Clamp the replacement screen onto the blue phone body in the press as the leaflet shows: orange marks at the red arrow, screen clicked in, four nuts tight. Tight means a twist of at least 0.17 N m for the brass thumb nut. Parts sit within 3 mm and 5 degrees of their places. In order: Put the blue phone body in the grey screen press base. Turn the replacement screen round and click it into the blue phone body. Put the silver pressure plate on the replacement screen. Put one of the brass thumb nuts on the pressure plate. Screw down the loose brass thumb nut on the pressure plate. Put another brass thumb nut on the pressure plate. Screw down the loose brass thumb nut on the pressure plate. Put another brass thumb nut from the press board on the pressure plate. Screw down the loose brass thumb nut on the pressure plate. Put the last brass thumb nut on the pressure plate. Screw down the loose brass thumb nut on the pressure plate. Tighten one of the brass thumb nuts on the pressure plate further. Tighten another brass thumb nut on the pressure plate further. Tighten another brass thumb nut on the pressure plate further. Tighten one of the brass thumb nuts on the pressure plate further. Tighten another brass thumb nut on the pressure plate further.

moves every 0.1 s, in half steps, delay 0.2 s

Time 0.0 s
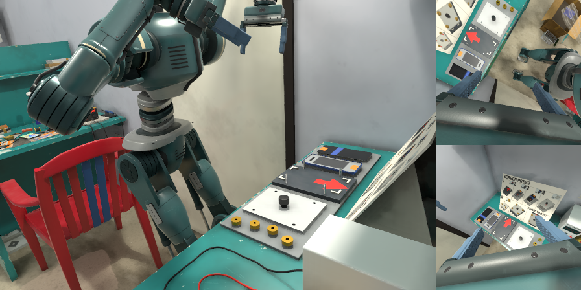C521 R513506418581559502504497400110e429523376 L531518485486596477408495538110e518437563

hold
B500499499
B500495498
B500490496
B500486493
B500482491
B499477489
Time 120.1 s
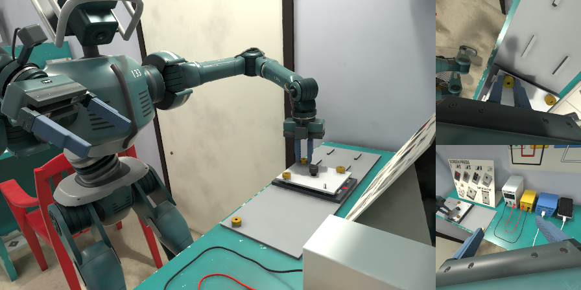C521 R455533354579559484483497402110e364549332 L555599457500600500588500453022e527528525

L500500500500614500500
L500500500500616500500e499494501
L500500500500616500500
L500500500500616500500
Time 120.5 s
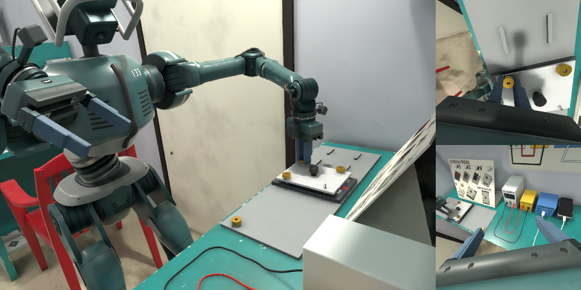C521 R455533354579559484483497402110e364549332 L555599457500600500529500404021e527529525

L500500500500614500500
L500500500500614500500
L500500500500616500500
L500500500500616500500e500498500
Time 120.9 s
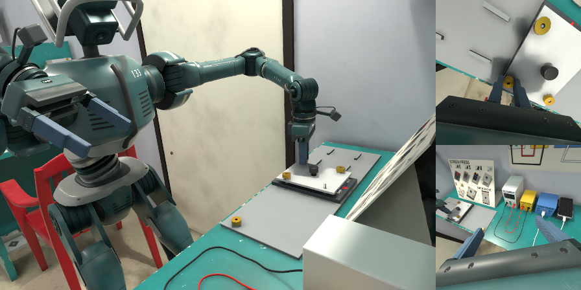C521 R455533354579559484483497402110e364549332 L555599457500600500447500415021e527528525

L500500500500616500500
L500500500500616500500
L500500500500614500500e499494501
L500500500500614500500
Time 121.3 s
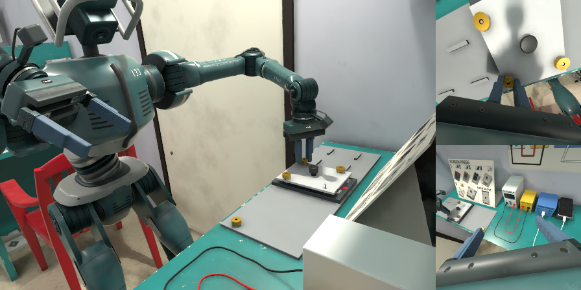C521 R455533354579559484483497402110e364549332 L555599457500600501401500484021e527528525

L500500500500616500500
L500500500499616501500
L500500500500614500500
L500500500500614500500
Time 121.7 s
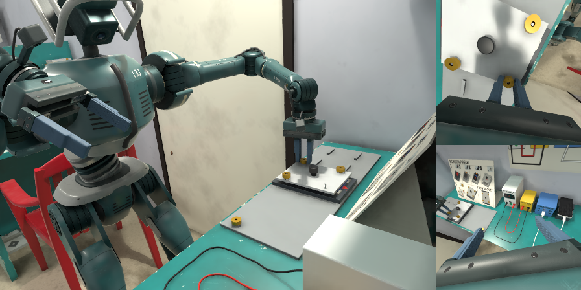C521 R455533354579559484483497402110e364549332 L555599457500600500423500564021e527528525

L500500500500616500500e500498500
L500500500500616500500
L500500500500616500500
L500500500500614500500e499496501
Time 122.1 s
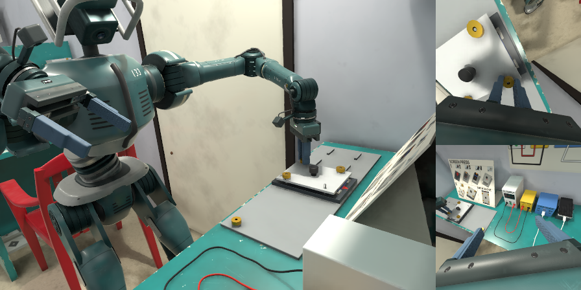C521 R455533354579559484483497402110e364549332 L555599457500600500498500600021e527529525

L500500500500612500500
L500500500500578500500
L500500500500532500500
hold
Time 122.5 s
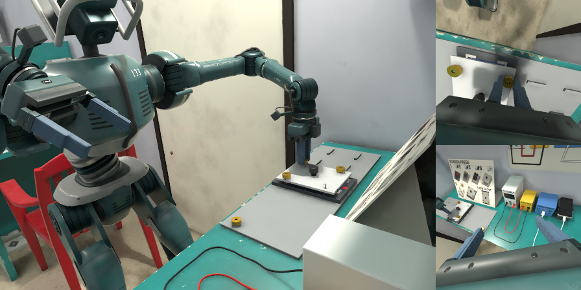C521 R455533354579559484483497402110e363549332 L555599457500600500571500570021e527528525

hold
L500500500500500500515
L500500500500500500509
hold
hold
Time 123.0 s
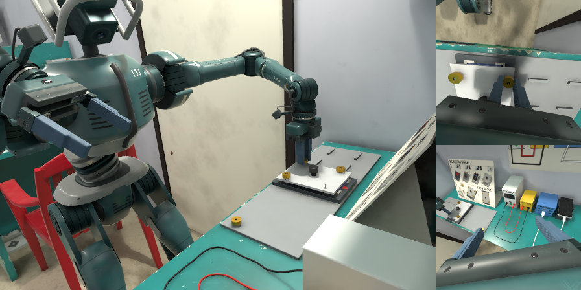C521 R455533354579559484483497402110e363549332 L555599457500600500576500566023e527528525

L500500500500482500500
L500500500500436500500
L500500500500396500500
L500500500500380500500e499494501
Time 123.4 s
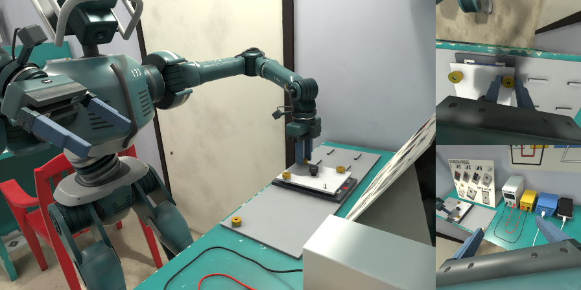C521 R455533354579559484483497402110e363549332 L555599457500600500572500569030e527528525

L500500500500378500500
L500500500500380500500
L500500500500380500500
L500500500500378500500
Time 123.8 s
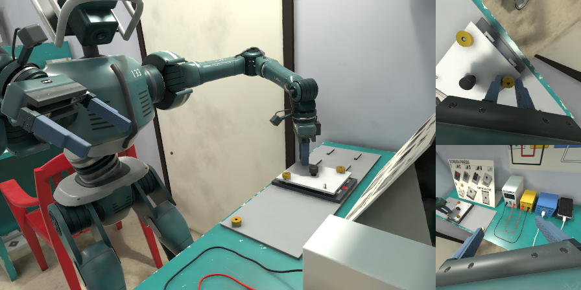C521 R455533354579559484483497402110e364549332 L555599457500600500498500600030e527528525

L500500500500378500500e500498500
L500500500500380500500
L500500500500380500500
L500502500500378500500
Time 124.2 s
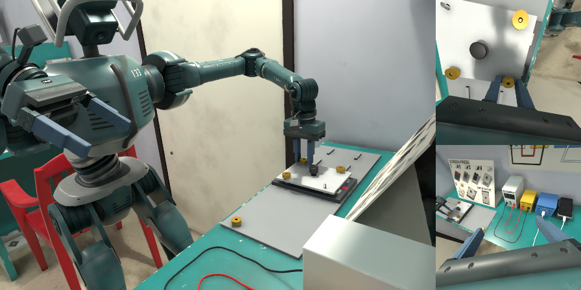C521 R455533354579559484483497401110e364549332 L555599457500600501421500561030e527529525

L500500500500378500500e499494501
L500500500500380500500
L500498500500380500500
L500500500500378500500
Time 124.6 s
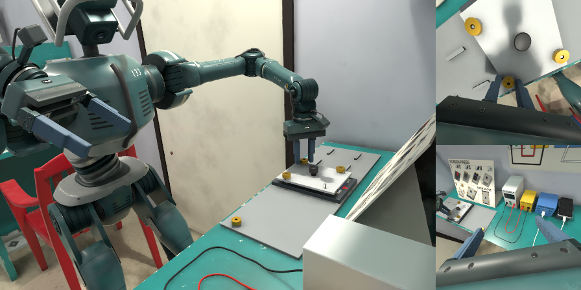C521 R455533354579559484483497402110e363549332 L555599457500600500403500476030e527528525

L500500500500378500500
L500500500500380500500e499494501
L500500500500380500500
L500500500500378500500
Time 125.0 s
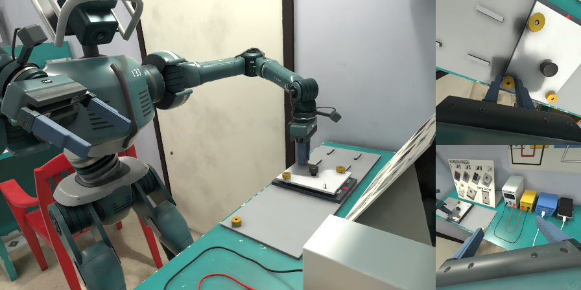C521 R455533354579559484483497402110e364549332 L555599457500600500458500409030e527529525

L500500500501378501500
L500500500501380501500
L500500500500380500500e500498500
L500500500501378499500
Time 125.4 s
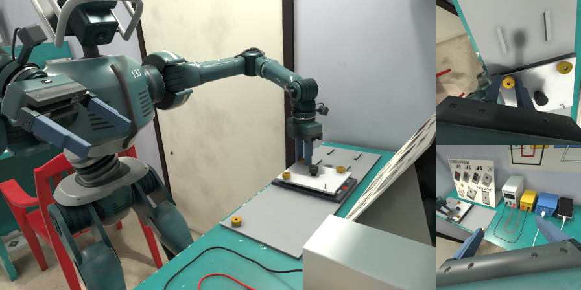C521 R455533354579559484483497402110e364549332 L555599457500600500545500411030e527528525

L500500500500392500500
L500502500500428500500
L500500500500462500486
L499498499500484500500
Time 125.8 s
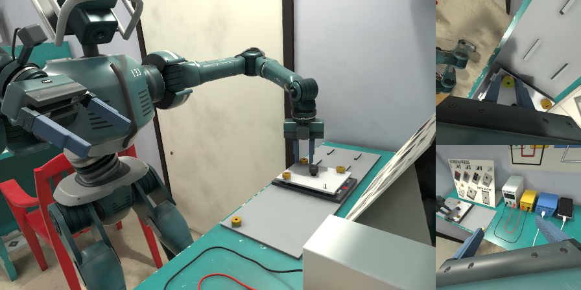C521 R455533354579559484483497402110e363549332 L555599457500600500597500476030e527528525

hold
L500500500
L500500500500518500491
L500500500500562500500e500492497
